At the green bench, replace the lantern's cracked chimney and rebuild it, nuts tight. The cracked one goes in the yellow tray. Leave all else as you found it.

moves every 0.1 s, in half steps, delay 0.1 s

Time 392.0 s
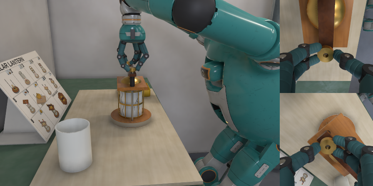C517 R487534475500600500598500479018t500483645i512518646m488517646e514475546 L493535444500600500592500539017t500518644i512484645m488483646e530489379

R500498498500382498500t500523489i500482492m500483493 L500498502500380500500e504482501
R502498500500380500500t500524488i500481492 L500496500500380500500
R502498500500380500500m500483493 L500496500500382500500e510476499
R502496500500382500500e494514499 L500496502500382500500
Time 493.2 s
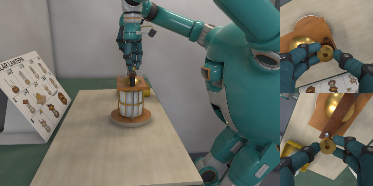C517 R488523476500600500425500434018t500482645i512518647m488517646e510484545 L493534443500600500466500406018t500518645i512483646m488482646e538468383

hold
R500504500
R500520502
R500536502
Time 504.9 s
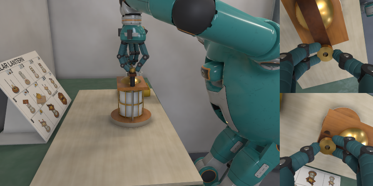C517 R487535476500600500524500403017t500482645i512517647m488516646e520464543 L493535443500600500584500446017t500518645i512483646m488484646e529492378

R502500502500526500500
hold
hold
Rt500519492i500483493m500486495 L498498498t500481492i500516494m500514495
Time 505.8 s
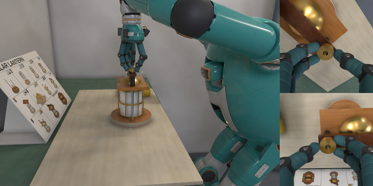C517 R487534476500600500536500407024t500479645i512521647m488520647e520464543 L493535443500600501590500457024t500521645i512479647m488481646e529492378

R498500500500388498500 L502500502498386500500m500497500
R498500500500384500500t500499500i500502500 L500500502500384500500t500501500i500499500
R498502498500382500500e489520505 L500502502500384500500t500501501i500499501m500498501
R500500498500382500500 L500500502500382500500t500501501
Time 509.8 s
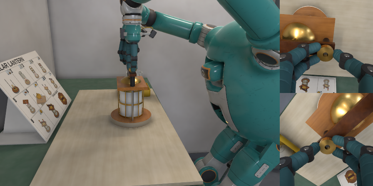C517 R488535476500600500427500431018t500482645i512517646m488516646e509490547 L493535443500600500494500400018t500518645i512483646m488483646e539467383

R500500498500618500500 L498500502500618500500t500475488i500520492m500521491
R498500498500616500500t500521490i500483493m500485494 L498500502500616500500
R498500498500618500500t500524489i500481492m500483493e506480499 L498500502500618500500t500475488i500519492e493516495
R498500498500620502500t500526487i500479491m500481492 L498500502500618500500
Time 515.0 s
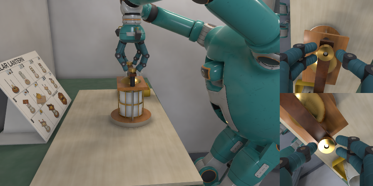C517 R488534476500600500402500519031t500476646i512523646m488524647e510486547 L493535443500600500416500446030t500524645i512477646m488477646e536473381

R500500502498382500500 L500500500500382500500
R500500502500382500500 L502498500500384500500
R500500502500382500500 L502500500500384498500
R498500500500382500500e496512498 L502500500500382498500e512472514
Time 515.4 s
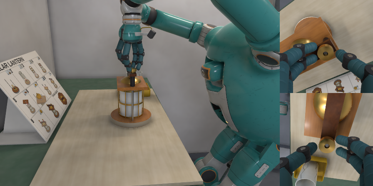C517 R488534476500600500416500446031t500476646i512523646m488524647e509490547 L493535443500600500476500403030t500524645i512477646m488477646e538468383

R498500500500390498500 L502500500498390500500
R500500500500432500500 L502498500500432500500
R500502500500476500500 L500500500500476500500
L498500498500496500500
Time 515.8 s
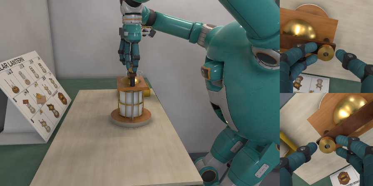C517 R488534476500600500455500411031t500476646i512523646m488524647e508492547 L493535443500600500529500404030t500524645i512477646m488477646e540464385

hold
Rt500505500i500497501m500495500 Lt500496500i500503500m500504500
R500502500t500506500i500496501m500494500 L500504500i500509500m500505500
R500504500t500506500i500495501m500494500 L498506500t500496500i500504500
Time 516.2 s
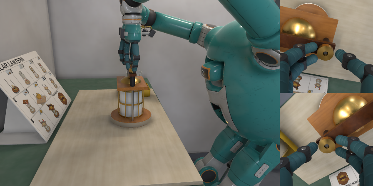C517 R488534476500600500455500411024t500480646i512521647m488520647e508492547 L493535443500600500529500404023t500521645i512481646m488480646e539465385

Rt500501500i500494500m500494500 Lt500496500i500504500m500505500
Rt500502499i500498499m500499499 Lt500501500i500499500m500502500
Rt500512496i500492497m500492497 Lt500491497i500507498m500506498
R500500500500508500500t500522490i500485494m500486494 L500502500500508500500t500481492i500515495m500514495
R500500500500548500500t500528486i500480492m500481492 L500502500500548500500t500475488i500521492m500519492
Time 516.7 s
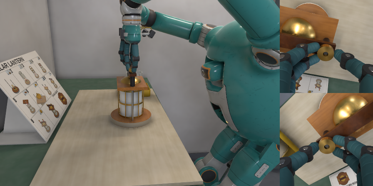C517 R488535476500600500453500412019t500482645i512518647m488517646e508492547 L493535443500600500526500404019t500519645i512482646m488483646e539465385

R500500498500592500500t500526487i500480492e504482499 L498500498500592500500
R500500498500612500500t500526487m500481492 L498500500500612500500t500476488i500520492m500518492
R501500496500618502500 L498500500500616502500
R499500496500618502500 L498500500500618500500t500476489e491520491
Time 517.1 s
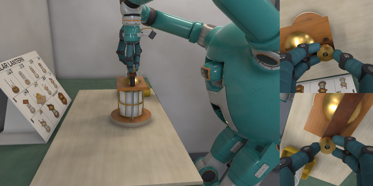C517 R488535476500600500405500469017t500482645i512518646m488516646e509489547 L492536443500600500453500412017t500518644i512483646m488484646e537470382

R499500496500618500500 L498500500500618500500
R498500498500618500500 L498500500500616500500
R496500498500618500500e506482499 L498500498500618500500
R496500498500616502500 L498500498500618502500
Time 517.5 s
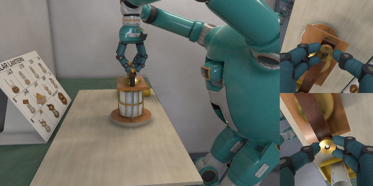C517 R488535476500600500410500544017t500482645i512518646m488516646e510485547 L492536443501600500405501469017t500518644i512483646m488484646e534475381

R496500498500618502500 L500500498500616502500e495518491
R494500499500618500500 L498500498500616500500
R494500499500616500500 L498500498500616500500
R494500499502618500500e508478497 L498500498500616500500e497514496
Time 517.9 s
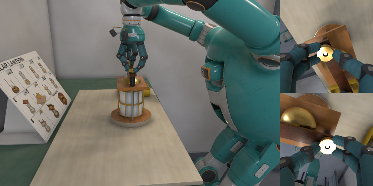C517 R488535476500600500475500597017t500482645i512518646m488516646e511482546 L493536444500600500415500553017t500518644i512483646m488484646e533480380

R494500501502620500500 L498500498500618500500
R496500503500618502500 L498500498500618502500
R496500503500618502500e510478501 L498500498502618502500
R496500503502616500500 L499500496500616500500
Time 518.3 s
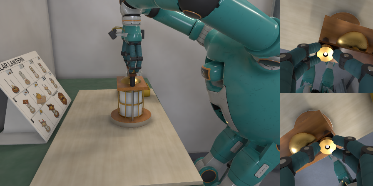C517 R488535475500600499559500581017t500482645i512518646m488516646e513477546 L493536444500600500488500599017t500518645i512483646m488484646e531484379

R496500503502616500500 L499500496500616500500
R497500506500618500500e510478497 L498500498500616500500
R497500506500620500500 L498500498500618500500e496512498
R499500506502618500500 L499500496500618500500
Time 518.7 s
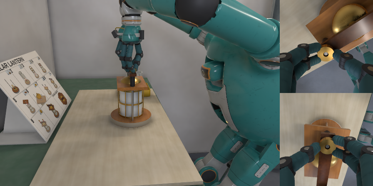C517 R487535476500600499600500495017t500482645i512518646m488516646e515473545 L493536444500600500576500565017t500519645i512483646m488485646e530487379

R499500504502616500500 L499500496500616500500
R501500504502618500500 L499500496500616500500
R501500504502618500500e517472494 L499500496500616500500e496512498
R501500504502618500500 L499500496500618500500
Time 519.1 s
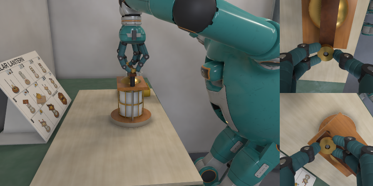C517 R487535476500600500561500420017t500483645i512518646m488516646e518468544 L493536443500600500599500484017t500519645i512483646m488485646e529491378

R501500504500610500500 L499500496500608502500
R502500502500568500500 L498500498500568500500
R502500502502526500500
L498500498500504500500
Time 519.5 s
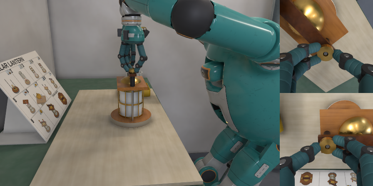C517 R487535476500600500513499401017t500483645i512518646m488516646e520465543 L493536443500600500577500437017t500518645i512483646m488485646e528493378

hold
Ri500479491
Rt500519492i500484494m500486495 Lt500481492i500516494m500513495
Rt500507498i500494499m500495499 L500498498t500493498i500505499m500504499
R502498502t500499500i500501500m500501500 Lt500501500i500499500m500499500
R502496502t500498500i500502500m500502500 L498496498t500502500i500498500m500498500
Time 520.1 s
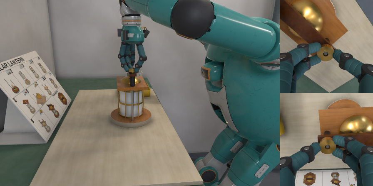C517 R487535476500600500512500401020t500482645i512519647m488518647e520465543 L493536443500600501577500436020t500519645i512482647m488483646e529493378

R500498500500490500500t500497499i500503499m500502499 L498496498498490500500t500503500i500497500m500498500
R500498500500450500500t500496499i500503499m500503499 L500498500498450500500t500503500m500497500
R500498500500408500500t500497500 L502500502500408500500e504482502
R498500500500388500500i500502500 L502500502500388500500t500501499i500499499
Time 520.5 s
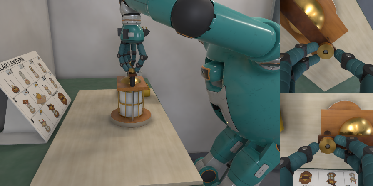C517 R487534476500600500546500411027t500478645i512523646m488521646e519467544 L493535443500600500594500467026t500523645i512479647m488480646e529491378

R498500500498384498500 L502500502500384500500t500501500i500498500m500498500
R498502500500382498500t500499500m500501500e489520505 L500500502500382500500m500497500
R498500498500382500500 L500500502500382500500
R501500496500382500500m500501500 L500500500500382500500e508478501
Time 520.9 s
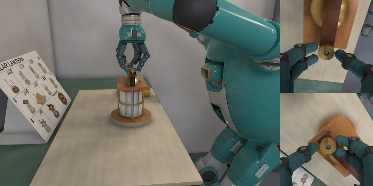C517 R487534476500600500595500468029t500477645i512523646m488522646e516472545 L493535443500600500591500541029t500524645i512477647m488478646e530488379

R500500498500382500500 L500498500500382500500t500501500
R500500498500382500500m500501500 L498498502500382500500
R502502500500382498500t500499501m500501501 L498502502500382500500
R500500498500382498500 L498500502500382500500e508478503
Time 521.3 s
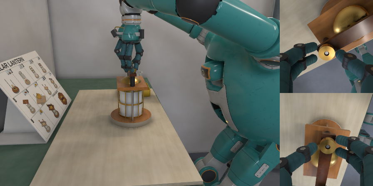C517 R487534476500600500579500561030t500476645i512523646m488523646e513477546 L493535444500600500515500599030t500525645i512477647m488477646e531484379

R500500498498384500500 L500500500500384500500
R502500498498382500500e494516503 L500498500500382500500
R502498500500384500500 L500500500500384500500
R502500500500382500500 L498500498500382500500
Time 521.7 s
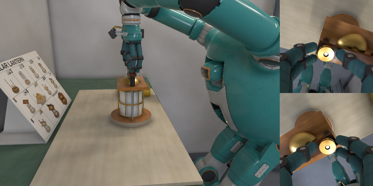C517 R487534476500600500504500600031t500475646i512523646m488524647e512481546 L493535444500600500434500575030t500525645i512477647m488477646e533480380

R502502500500382500500 L498500498500384500500
R502500500500382500500e494514501 L500500500500382500500e509478505
R500500502500382500500 L500500500500382500500
R500498502500384498500 L500500498500384498500
